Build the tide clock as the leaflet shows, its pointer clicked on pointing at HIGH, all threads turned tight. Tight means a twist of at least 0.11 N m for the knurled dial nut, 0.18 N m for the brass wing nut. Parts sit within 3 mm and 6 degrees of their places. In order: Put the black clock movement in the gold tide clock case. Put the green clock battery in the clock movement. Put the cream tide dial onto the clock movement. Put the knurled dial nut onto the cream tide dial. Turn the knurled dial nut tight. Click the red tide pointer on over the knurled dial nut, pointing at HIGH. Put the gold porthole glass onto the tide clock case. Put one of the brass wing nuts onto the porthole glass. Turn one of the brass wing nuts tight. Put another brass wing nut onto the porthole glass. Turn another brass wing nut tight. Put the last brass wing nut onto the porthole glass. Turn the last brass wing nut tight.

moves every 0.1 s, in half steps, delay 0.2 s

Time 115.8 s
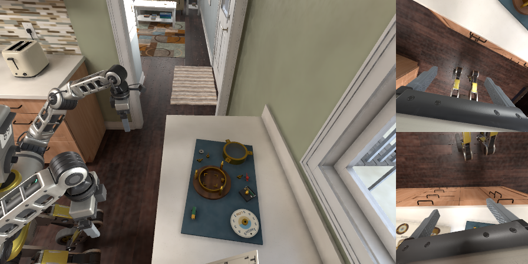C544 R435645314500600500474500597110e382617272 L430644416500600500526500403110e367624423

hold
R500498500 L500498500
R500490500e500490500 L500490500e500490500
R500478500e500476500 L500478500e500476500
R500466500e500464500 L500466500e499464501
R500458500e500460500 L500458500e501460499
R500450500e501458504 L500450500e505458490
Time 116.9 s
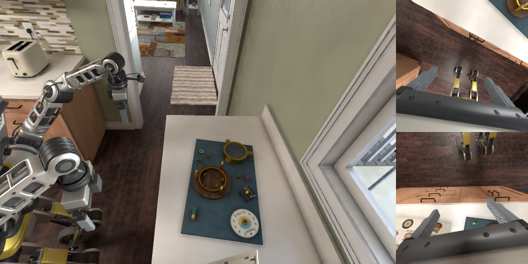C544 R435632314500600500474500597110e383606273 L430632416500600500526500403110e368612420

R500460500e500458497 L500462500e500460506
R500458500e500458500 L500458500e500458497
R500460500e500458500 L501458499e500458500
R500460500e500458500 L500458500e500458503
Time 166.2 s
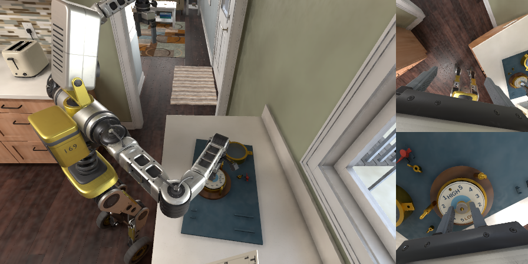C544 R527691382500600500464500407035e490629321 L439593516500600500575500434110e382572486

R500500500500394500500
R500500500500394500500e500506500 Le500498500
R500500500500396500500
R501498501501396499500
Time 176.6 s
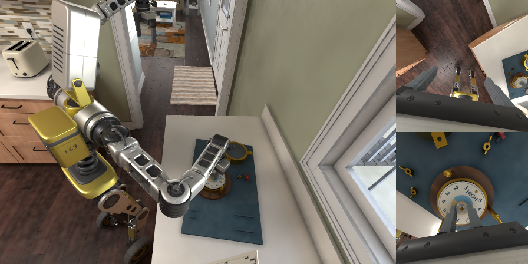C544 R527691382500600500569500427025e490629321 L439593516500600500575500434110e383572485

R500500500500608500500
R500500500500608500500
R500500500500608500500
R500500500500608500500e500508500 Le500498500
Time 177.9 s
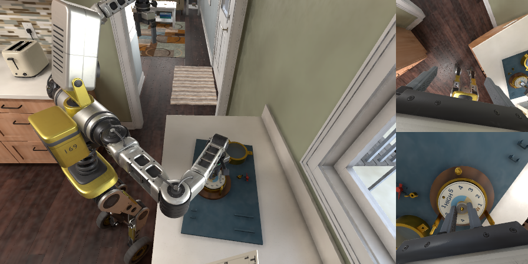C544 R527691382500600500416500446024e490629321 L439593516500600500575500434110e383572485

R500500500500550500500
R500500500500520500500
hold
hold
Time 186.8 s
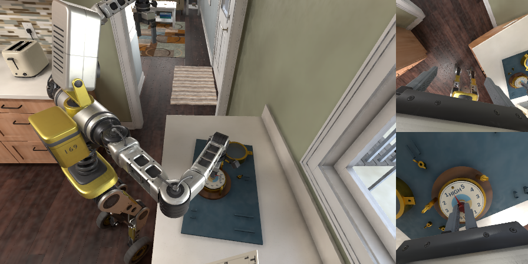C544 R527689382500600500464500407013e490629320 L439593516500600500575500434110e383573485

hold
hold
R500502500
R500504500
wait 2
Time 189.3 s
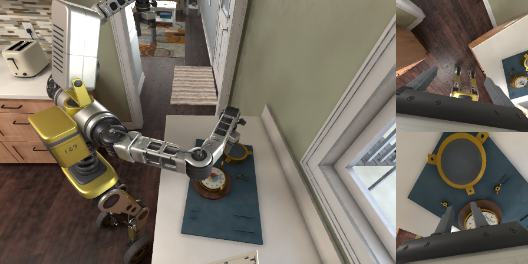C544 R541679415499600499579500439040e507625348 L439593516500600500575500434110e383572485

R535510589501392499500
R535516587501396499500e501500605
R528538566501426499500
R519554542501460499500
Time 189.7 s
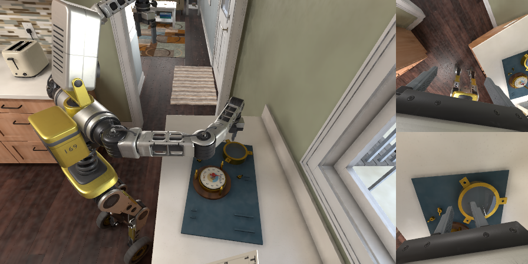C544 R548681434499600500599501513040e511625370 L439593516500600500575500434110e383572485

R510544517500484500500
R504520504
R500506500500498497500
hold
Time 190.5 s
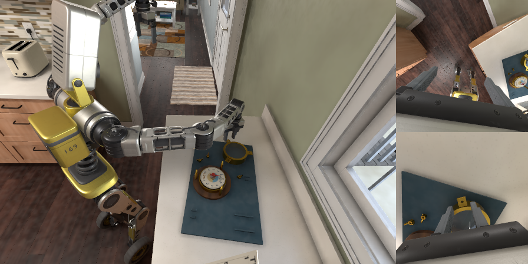C544 R552690442500600500591500541040e510628383 L439593516500600500575500434110e383572485

R501548501
R501546501
R500538500
R500528500
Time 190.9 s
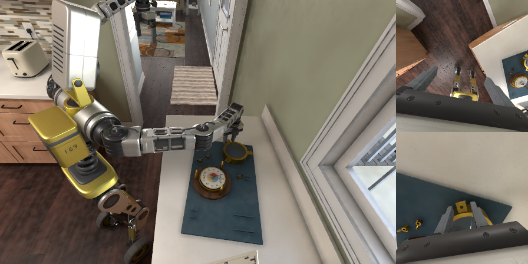C544 R552698442500600500592500540040e510631385 L439593516500600500575500434110e383572485

R500516500
R500508500
R500504500
hold
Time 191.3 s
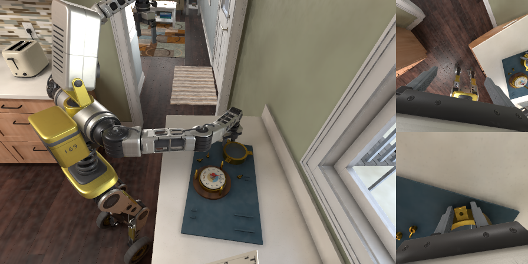C544 R552703442500600500592500540040e509634386 L439593516500600500575500434110e383572485

hold
R500500500500500500471
hold
hold
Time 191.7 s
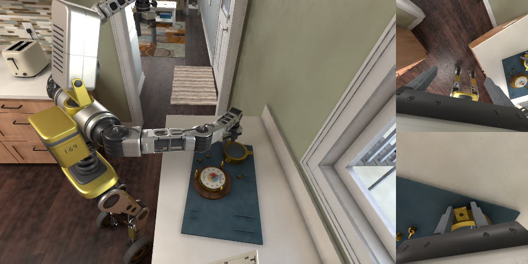C544 R552703442500600500592500540040e509635386 L439593516500600500575500434110e383572485

hold
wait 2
R500484500
R500464500
R499432499500502500500
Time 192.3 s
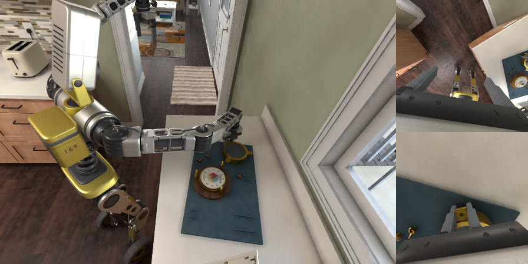C544 R552703442500600500592500540022e509635386 L439593516500600500575500434110e383572485

R496406493500506500500
R490400466499526499500
R482412435497550500500
R473438408499564501500
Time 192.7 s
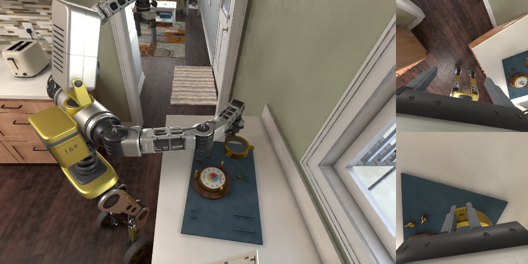C544 R551688441500600501593500536022e510629383 L439593516500600500575500434110e383572485

R467460392499568501500
R465474384499570501500
R463484385499570501500
R466506388499570501500
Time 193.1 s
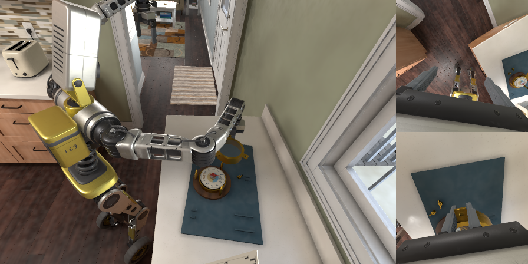C544 R545676421500600501599500490022e510624361 L439593516500600500575500434110e383572485

R470528398497564500500
R479554432497544503500
R489566470497522503500
R498548491
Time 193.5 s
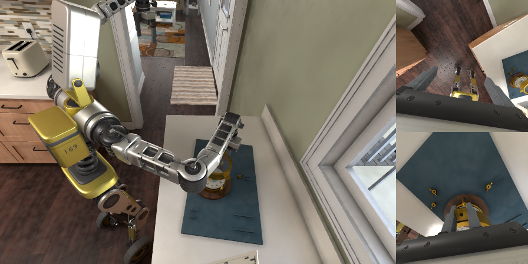C544 R539679399501600501583500445022e503626338 L439593516500600500575500434110e383572485

R499520499
R499502499
hold
hold
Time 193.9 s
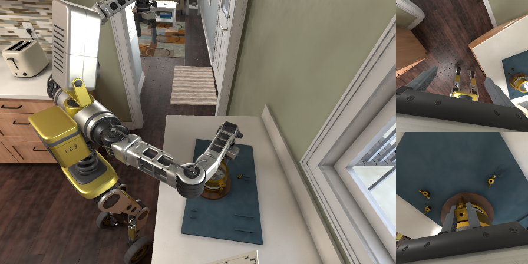C544 R538688397500600500580500440022e501628335 L439593516500600500575500434110e383572485

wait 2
R500506500
R501514501499498501500
R501518501
R500516500499500501500
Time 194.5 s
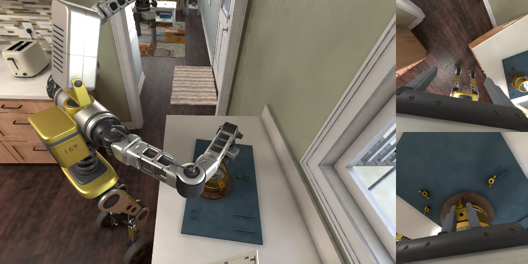C544 R538689397500600500580500440022e501628335 L439593516500600500575500434110e383572485

R500516500
R500514500
R500514500
R499514499
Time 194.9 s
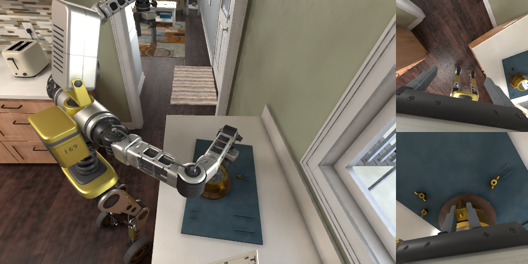C544 R538693397500600500581500441022e501629336 L439593516500600500575500434110e383572485

hold
hold
R499502501
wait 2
R500504500501500499512
hold
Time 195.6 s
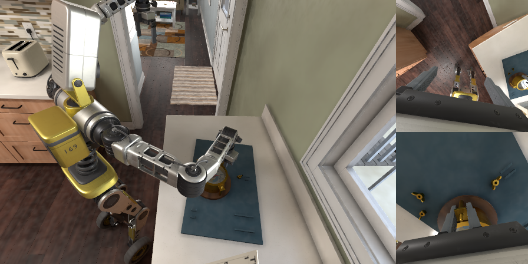C544 R538695397500600499581500441022e502629336 L439593516500600500575500434110e383572485

hold
hold
hold
hold
R500480500
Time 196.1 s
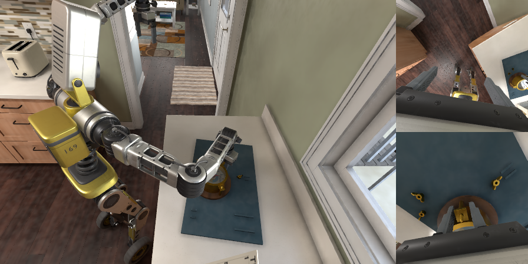C544 R538695397500600500581500441034e502629336 L438593516500600500575500434110e383572485

R500456500
R499428501
R497414503500492500496
R483434510500460500500e500486503
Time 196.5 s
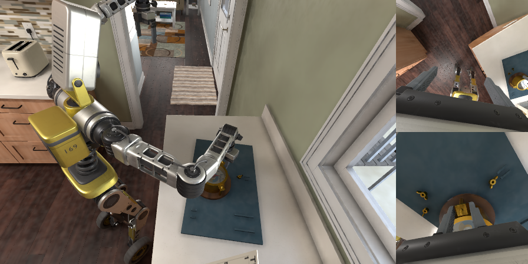C544 R538689397500600500581500441034e501628335 L439593516500600500575500434110e383572485

R466468520499424501500e500490506
R459496524499404501500e503494506
R461510525500398500500
R461516525500396500500
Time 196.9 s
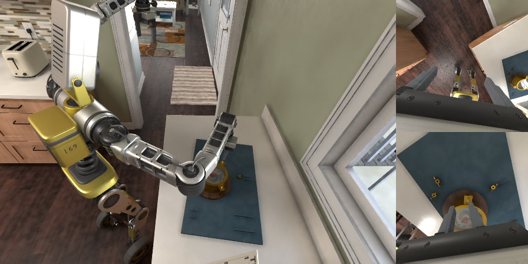C544 R533677400500600500597500475030e501626335 L438593516500600500575500434110e383572485

R461518525500394500500
R462518524499394501500
R462518524499396501500
R462518524501396501500
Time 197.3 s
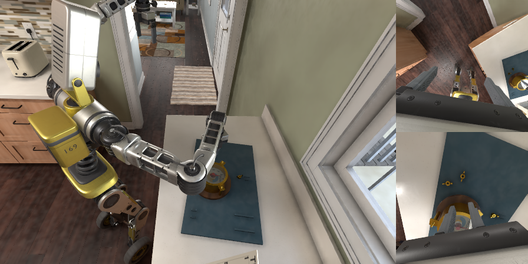C544 R525681405501600500587500550030e502626337 L439593516500600500575500434110e383572485

R464520522501396501500e504498513
R465524521500396500500e505498514
R466530520500400500500e506500516
R475542514500424500500
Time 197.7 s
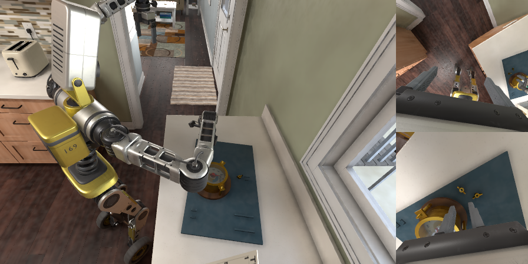C544 R517685410500600500527500596030e503627339 L439593516500600500575500434110e383572485

R485550508500450500500
R493538504501476501500
R497518503
R500506500500500500500
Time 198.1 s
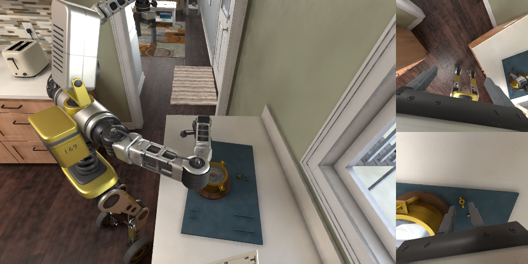C544 R512694413500600500477500597030e505628342 L439593516500600500575500434110e383572485

hold
hold
hold
R501516499
R503530497
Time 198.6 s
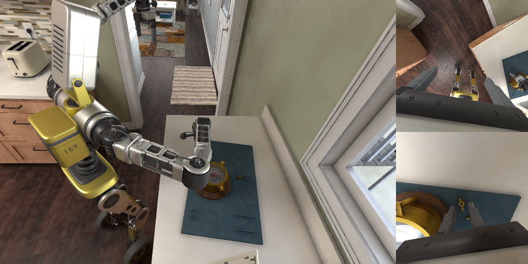C544 R512695413500600500476500597030e505628342 L439593516500600500575500434110e383572485

R503534497500498500500
R501526499
R499516501
R500508500
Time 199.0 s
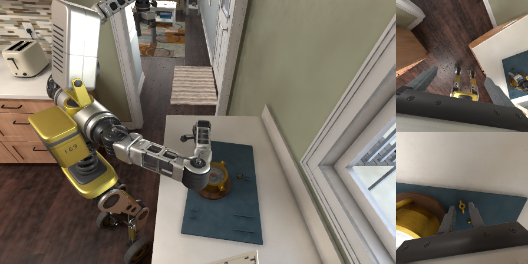C544 R513700413500600500476500597030e505629343 L439593516500600500575500434110e383572485

R500504500
hold
hold
R500500500500500500477
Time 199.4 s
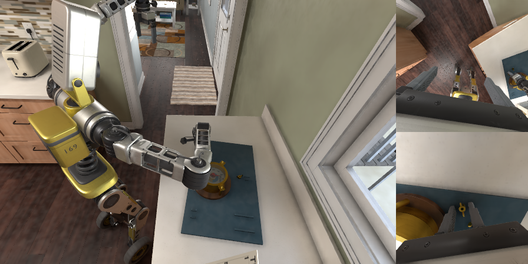C544 R513703413500600500476500597030e505630343 L439593516500600500575500434110e383572485

hold
hold
hold
hold
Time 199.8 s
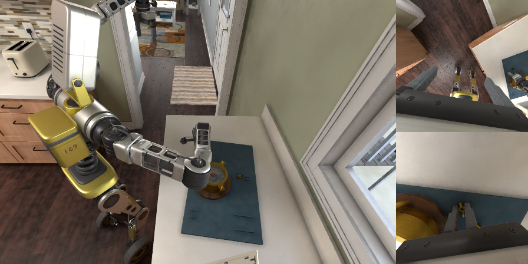C544 R513703413500600500476500597014e505630343 L439593516500600500575500434110e383572485

hold
R500484500
R500464497500498500500
R498434483500484500500
R494412467500470500500
R490404441500458500500
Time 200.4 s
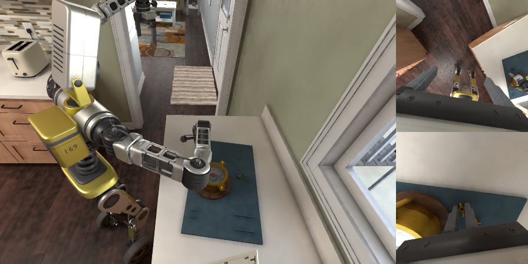C544 R513698412500600500474500597014e505629342 L439593516500600500575500434110e383572485

R488408422499452501500
R486416407499450501500
R486430404499452501500
R488476424499464501500
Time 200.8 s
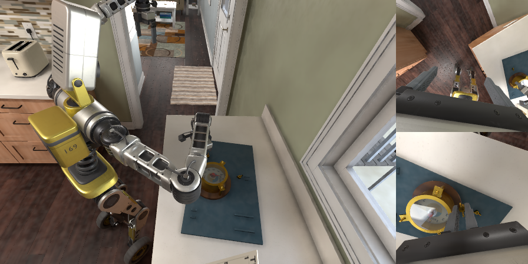C544 R511677399500600501445500584014e498627330 L439593516500600500575500434110e383572485

R492520450497480500500
R497530476
R499516493
hold
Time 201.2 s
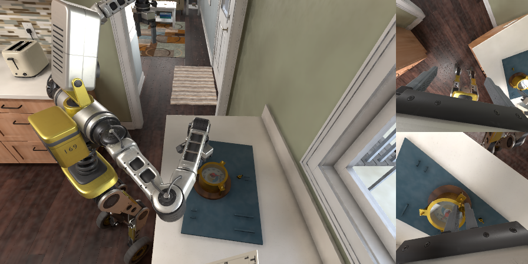C544 R508674385500600500428500570014e487629317 L439593516500600500575500434110e383572485

hold
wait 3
R500512500
R500524500e494508497
R501528499
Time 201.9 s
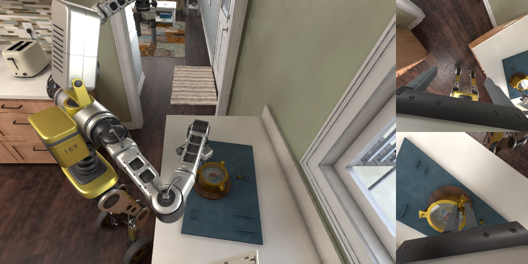C544 R508676384500600500428500570014e486629316 L439593516500600500575500434110e383572485

R500524500
R500522500
R500518500
R500516500
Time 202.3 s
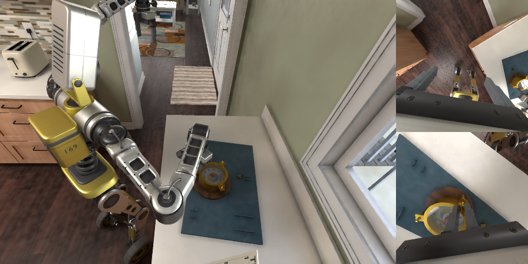C544 R508681384500600499428500570014e486630316 L439593516500600500575500434110e383572485

R500516500
hold
hold
hold
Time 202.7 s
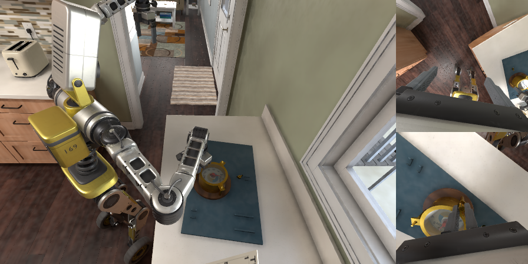C544 R508685384500600500428500570014e486630316 L439593516500600500575500434110e383572485

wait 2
R500504500500542500500
R500504500500586500500
R501504501500606500500
R501504501500606500500
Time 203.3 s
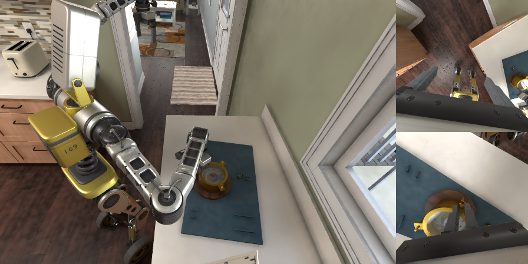C544 R508685384500600500444500583014e486630316 L438593516500600500575500434110e383572485

R503504500501606499500e497504500
R503504500500608500500
R501504499500608500500
R501504499500606500500
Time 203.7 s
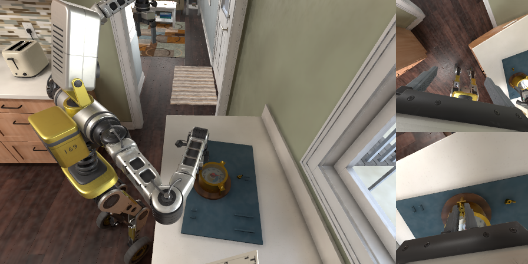C544 R508685384500600500518500598014e486630316 L438593516500600500575500434110e383573485

R503504500500606500500
R503504500500608500500e497506500
R501504499499608499500
R501504499499608499500
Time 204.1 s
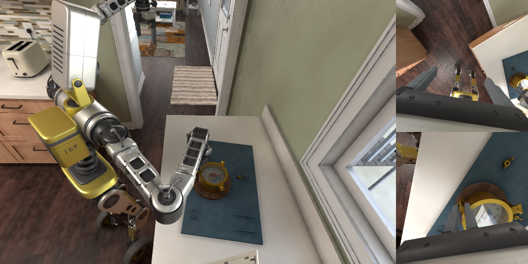C544 R508685385500600500582500558014e486630316 L438593516500600500575500434110e383573485

R501504499500608500500
R501504499500606500500
R501504499500606500500
R501504499500608500500e500506500 Le500498500
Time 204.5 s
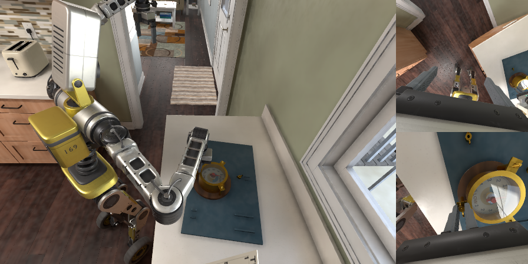C544 R508685385500600500599500483014e486630316 L438593516500600500575500434110e383573485

R501504499500608500500
R501504499500606500500
R501504499500606500500
R501504499500608500500
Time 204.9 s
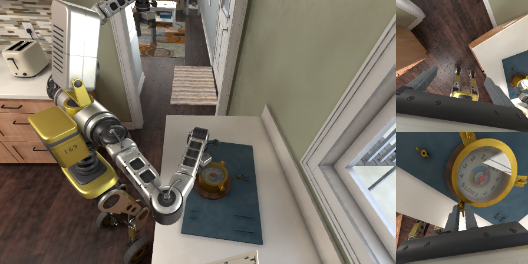C544 R508685385500600500558500419014e486630316 L438593516500600500575500434110e383573485

R501504499500608500500
R500504500500608500500e499504501
R500504500500608500500
R500504500500606500500
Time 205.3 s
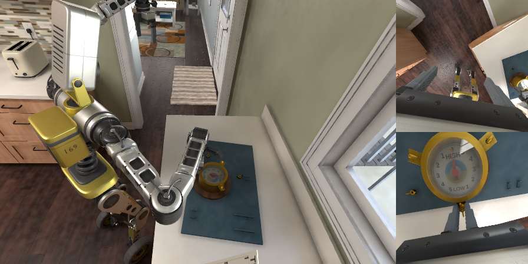C544 R508685384500600500484500401014e485630316 L438593516500600500575500434110e383573485

R500504500500606500500
R500504500500606500500
R500504500500608500500e499504501
R500504500500600500500
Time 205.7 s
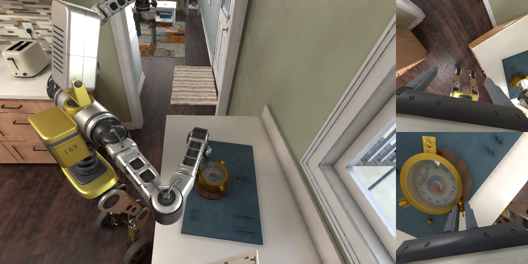C544 R508685384500600500419500441014e486630316 L438593516500600500575500434110e383573485

R500504500501564501500
R500504500500522500530
R500504500500494500500
R501500501500474500500
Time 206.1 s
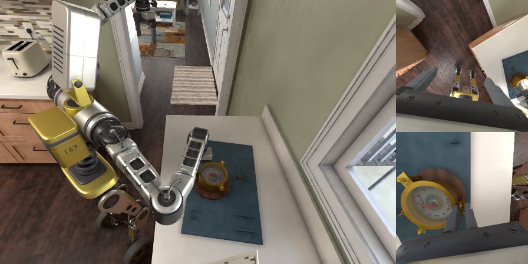C544 R508685384500600500400500494018e486630316 L438593516500600500575500434110e383573485

R500498500500440500500
R500498500500410500500
R500500500500396500500
R500500500500392500500e500506500 Le500498500
